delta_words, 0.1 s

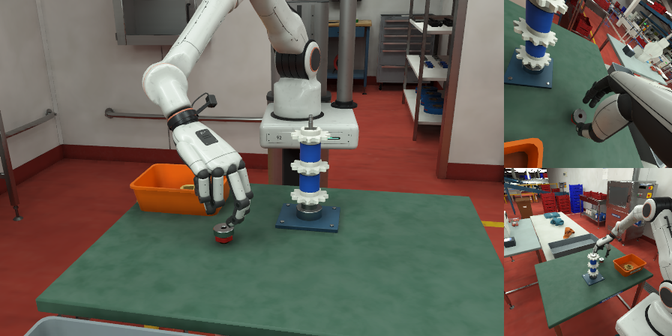R -72 444 939, 1 100 1, 72 0 -69, 53, tips 21 30 177, 33 104 178, 9 104 178, -14 57 94, -30 56 84. Base. Camera 517, -1 35 94, 100 2 0

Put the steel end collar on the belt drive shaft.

R down 2 tipaway 0 open 1t500500500i500500500m500500500r500500500l500500500 B500500500
